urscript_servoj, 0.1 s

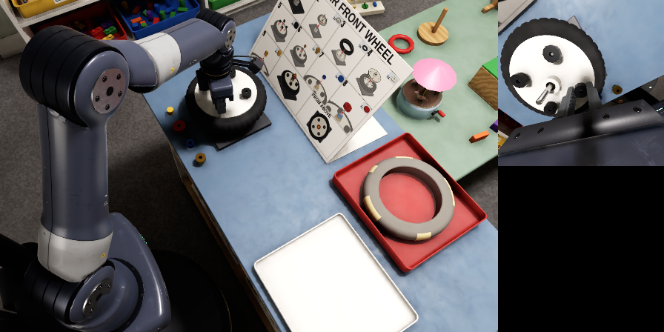R joints -31 38 76 0 66 -132, 480 257 104, -1 0 -100, -28 -96 0, 23. Torso joints 412. Base. Camera 249 -266 843, 24 41 -88, 86 -51 0
servoj([-0.5461, 0.6594, 1.3349, 0.0062, 1.1523, -2.3115])
rq_move(201)
set_torso([0.412])
set_base([0.000, 0.000, 0.0000])

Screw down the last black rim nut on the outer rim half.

servoj([-0.5480, 0.6602, 1.3357, -0.0006, 1.1513, -1.8009])
rq_move(255)
set_base([0.000, 0.000, 0.0002])
